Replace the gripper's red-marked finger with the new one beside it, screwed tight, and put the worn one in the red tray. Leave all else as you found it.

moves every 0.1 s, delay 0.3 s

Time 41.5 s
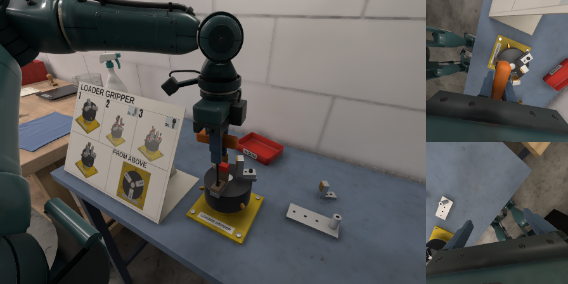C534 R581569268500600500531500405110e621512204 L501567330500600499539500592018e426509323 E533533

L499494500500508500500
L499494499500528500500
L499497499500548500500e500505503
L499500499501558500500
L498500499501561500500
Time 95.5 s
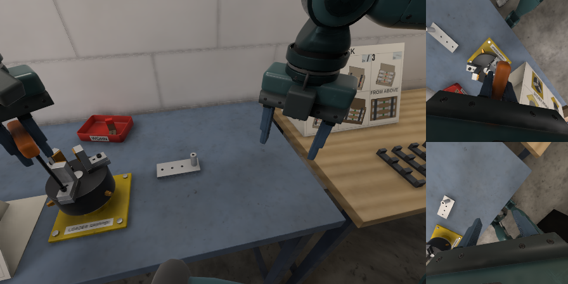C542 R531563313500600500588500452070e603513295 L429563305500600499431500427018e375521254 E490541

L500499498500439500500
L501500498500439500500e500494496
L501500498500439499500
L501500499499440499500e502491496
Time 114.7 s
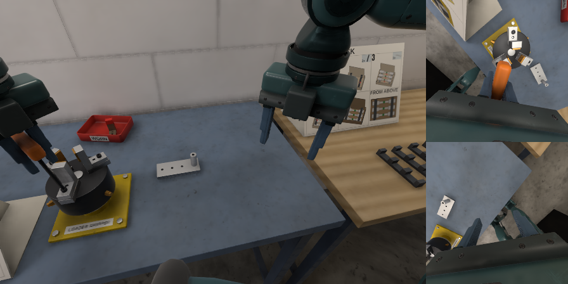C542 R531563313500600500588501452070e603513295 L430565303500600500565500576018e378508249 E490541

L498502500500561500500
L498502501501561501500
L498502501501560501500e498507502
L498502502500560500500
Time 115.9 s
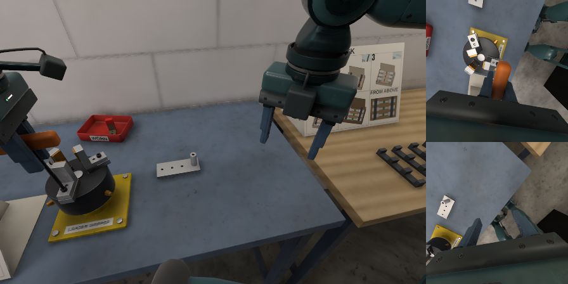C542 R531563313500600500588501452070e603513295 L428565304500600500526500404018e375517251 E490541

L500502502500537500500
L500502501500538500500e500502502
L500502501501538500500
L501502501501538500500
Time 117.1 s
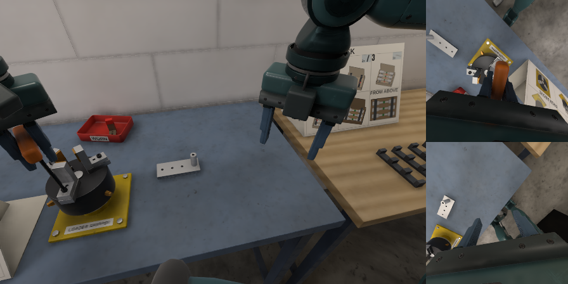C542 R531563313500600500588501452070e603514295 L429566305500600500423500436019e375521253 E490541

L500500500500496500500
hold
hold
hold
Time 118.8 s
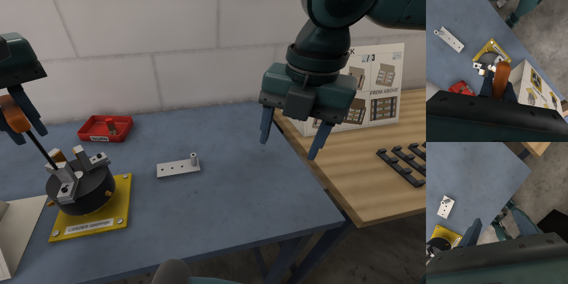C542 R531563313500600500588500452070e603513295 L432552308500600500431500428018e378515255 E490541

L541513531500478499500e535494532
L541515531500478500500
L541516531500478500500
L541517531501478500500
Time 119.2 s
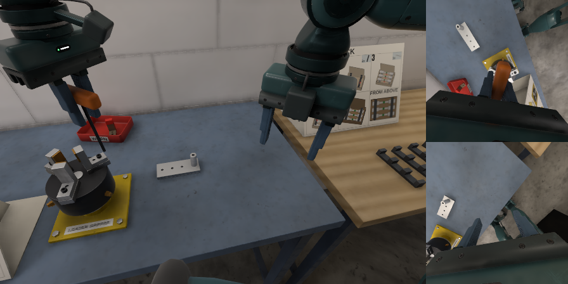C542 R531564313500600500588500452070e603513295 L448554320500600499456499410018e391509269 E490541

L540518531501479500500e541505525
L540518531501479499500e544505523
L540519531501478499500e546508521
L537520529501480500500e545512519
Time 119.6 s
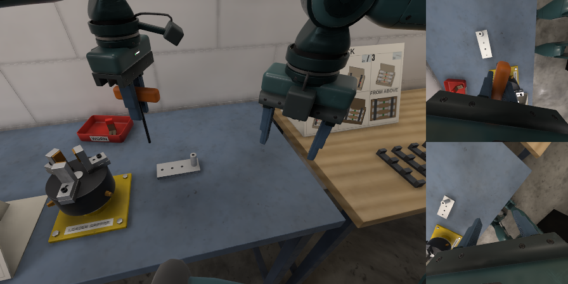C542 R531563313500600500588500452070e603513295 L465561333500600499486499401018e407509282 E490541

L527526521500485500500e533515514
L516530513500491500500
L506529506
L502523502501499500500
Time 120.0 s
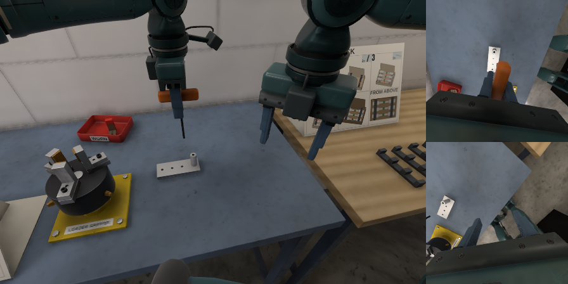C542 R531563313500600500588500452070e603513295 L480567344500600499513499401018e426512291 E490541

L500514500
hold
hold
hold
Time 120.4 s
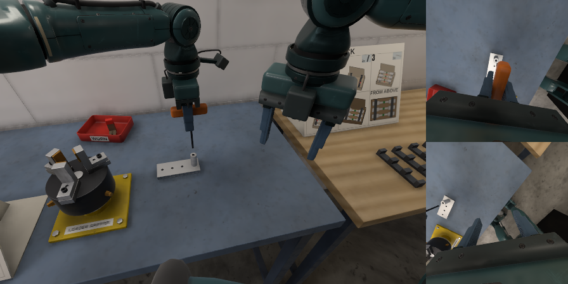C542 R531563313500600500588500452070e603513295 L484580347500600499521499402018e431518294 E490541

hold
L500506500
L499512501
L499514501
L499511501
L500509500
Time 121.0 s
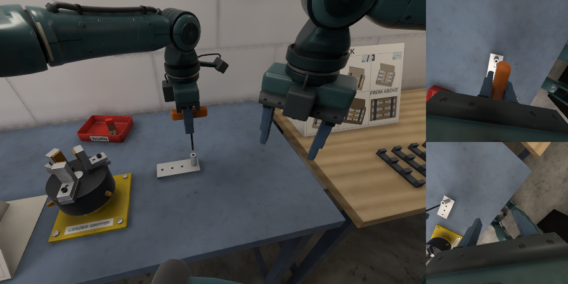C542 R531563313500600500588501452070e603513295 L484582348500600500521500402018e431519295 E490541

L500507500
L500504500
hold
hold
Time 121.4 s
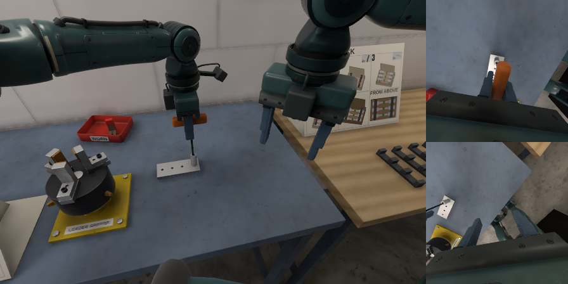C542 R531563313500600500588500452070e603513295 L484586348500600500521500402018e430522295 E490541

L500501501
L500500501
L499500502
L499501501
L500502501
L500504500
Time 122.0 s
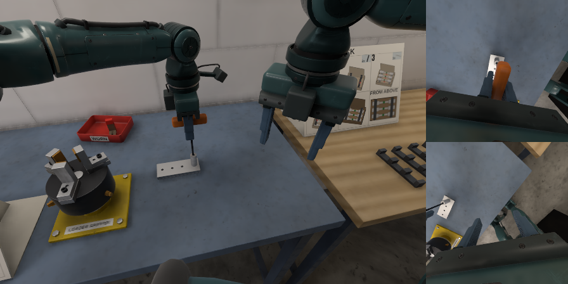C542 R531563313500600500588500452070e603513295 L484586348500600499521499402018e430523295 E490541

hold
hold
hold
L500505500
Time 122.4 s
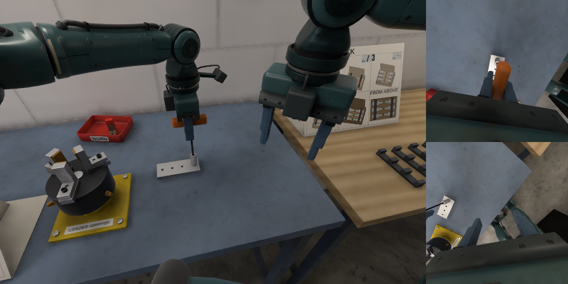C542 R531563313500600500588500452070e603514295 L484587348500600500521500402018e430523296 E490541

L500511500e501503501
L500514500e501504501
L500514500e500506501
L500513500e500506501
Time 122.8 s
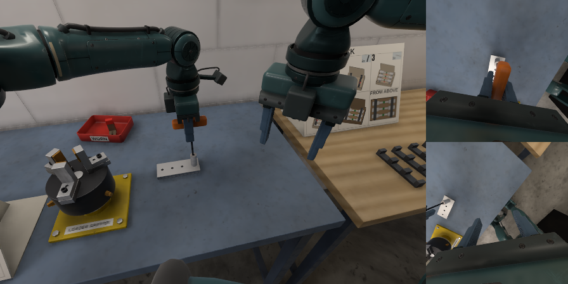C542 R531563313500600500588501452070e603513295 L484588348500600500521500402018e430524296 E490541

L500512500e501504501
L500507500
hold
hold
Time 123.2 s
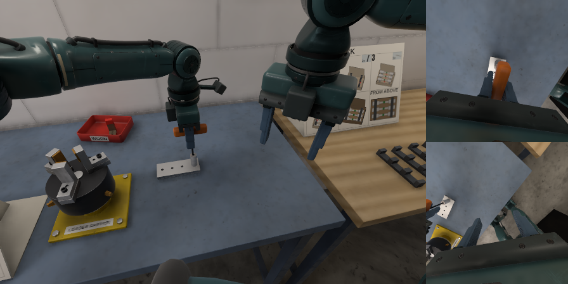C542 R531563313500600500588500452070e603514295 L484595348500600500521500402018e431526296 E490541

hold
L500500500500499500525
hold
hold
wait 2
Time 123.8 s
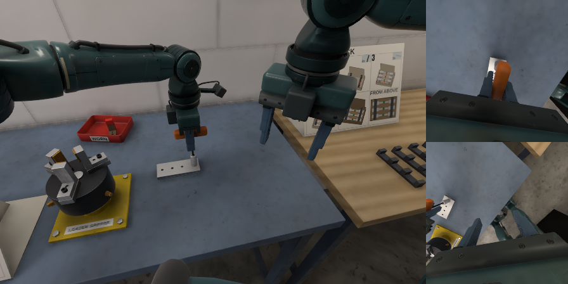C542 R531564313500600500588500452070e603514295 L484596348500600500521500402018e431527296 E490541

hold
L500493500
L500482500
L500469500
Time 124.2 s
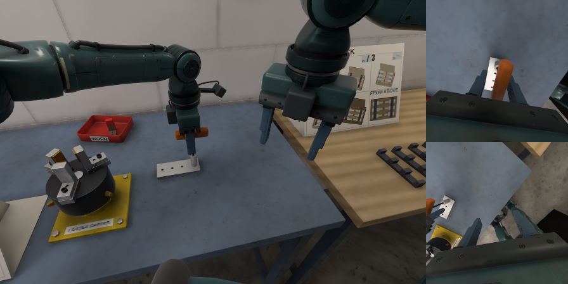C542 R531564313500600500588500452070e603514295 L484596348500600500521500402043e431527296 E490541

L499460500
L500456496e500477493
L501455489e498474491
L503461483e496477491
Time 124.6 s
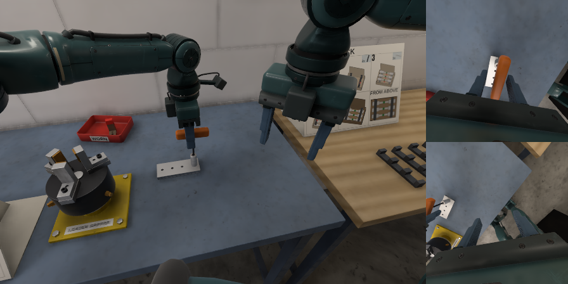C542 R531564313500600500588500452070e603514295 L484589348500600500521500402043e431524296 E490541

L503472482e493483492
L502484487e495489494
L501494493
hold
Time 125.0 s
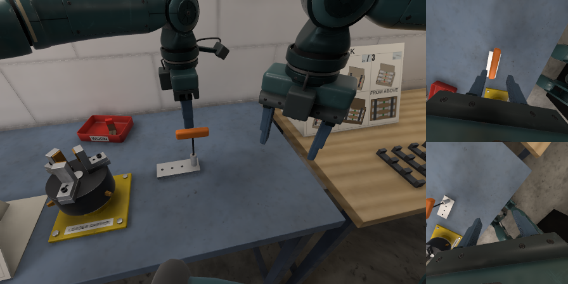C542 R531563313500600500588500452070e603514295 L484571344500600500522500402043e429514292 E490541

hold
hold
hold
hold
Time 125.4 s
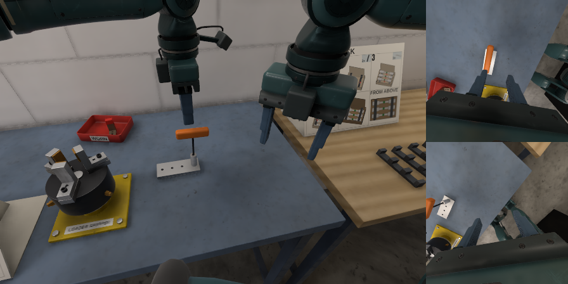C542 R531563313500600500588500452070e603513295 L485567341500600500522500402043e428511291 E490541

hold
hold
hold
hold
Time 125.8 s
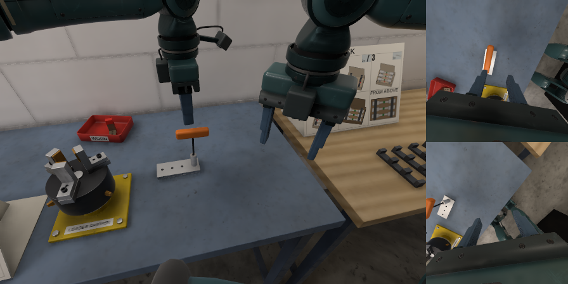C542 R531563313500600500588500452070e603513295 L485567341500600500522500402043e428511291 E490541

hold
hold
hold
hold
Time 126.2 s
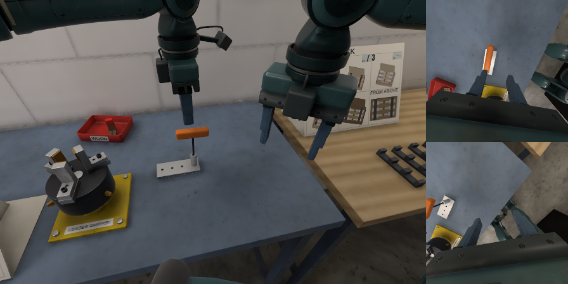C542 R531563313500600500588500452070e603513295 L485567341500600500522500402043e428511291 E490541

done
